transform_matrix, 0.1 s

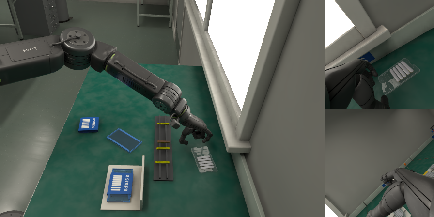R 486 -30 322, -15 98 -10, 98 16 8, 81, tips 13 -10 103, 18 89 104, 3 90 105, -11 90 102, -24 88 86. L 337 763 33, 12 -5 -99, -42 -91 -1, 30, tips 12 -10 91, 13 -69 91, 5 -36 62, -8 -34 55, -18 -33 50. Base. Camera 740 303 630, -63 49 -61, 58 81 5
right matrix: -0.094 0.983 -0.155 0.486 0.087 0.163 0.983 -0.030 0.992 0.079 -0.101 0.322; gripper: 0.081; thumb: 0.013 -0.010 0.103; index: 0.018 0.089 0.104; middle: 0.003 0.090 0.105; ring: -0.011 0.090 0.102; little: -0.024 0.088 0.086
left matrix: 0.901 -0.417 0.121 0.337 -0.415 -0.909 -0.050 0.763 0.131 -0.005 -0.991 0.033; gripper: 0.030; thumb: 0.012 -0.010 0.091; index: 0.013 -0.069 0.091; middle: 0.005 -0.036 0.062; ring: -0.008 -0.034 0.055; little: -0.018 -0.033 0.050
base: 0.000 0.000 0.000

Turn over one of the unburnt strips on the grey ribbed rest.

right matrix: -0.094 0.983 -0.154 0.486 0.086 0.163 0.983 -0.030 0.992 0.079 -0.100 0.322
left matrix: 0.887 -0.458 -0.057 0.299 -0.457 -0.889 0.036 0.761 -0.067 -0.005 -0.998 0.040; thumb: 0.013 -0.010 0.091; index: 0.013 -0.068 0.091; little: -0.017 -0.033 0.050
